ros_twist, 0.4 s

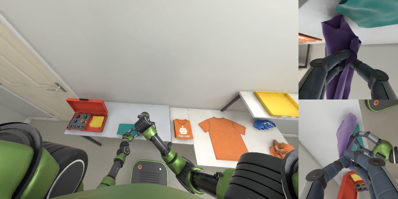R 418 96 289, 13 24 -96, -97 23 -8, 0, tips 0 -5 145, 12 1 147, -12 2 147. L 411 146 110, 71 -53 -46, 60 80 0, 0, tips 0 5 146, 12 -4 148, -12 -6 147. Base. Camera 105 7 1036, 59 5 -81, 8 -100 0

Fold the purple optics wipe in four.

right_twist: {linear: {x: 0.000, y: 0.000, z: 0.000}, angular: {x: 0.00, y: 0.00, z: 0.00}}
right_gripper: {position: 0.000}
right_thumb: {thumb_x: 0.000, thumb_y: 0.000, thumb_z: 0.000}
right_index: {index_x: 0.000, index_y: 0.000, index_z: 0.000}
right_middle: {middle_x: 0.000, middle_y: 0.000, middle_z: 0.000}
left_twist: {linear: {x: 0.002, y: 0.003, z: -0.009}, angular: {x: 0.00, y: 0.00, z: 0.00}}
left_gripper: {position: 0.000}
left_thumb: {thumb_x: 0.000, thumb_y: 0.000, thumb_z: 0.000}
left_index: {index_x: 0.000, index_y: 0.000, index_z: 0.000}
left_middle: {middle_x: 0.000, middle_y: 0.000, middle_z: 0.000}
cmd_vel: {linear: {x: 0.000, y: 0.000}, angular: {z: 0.000}}
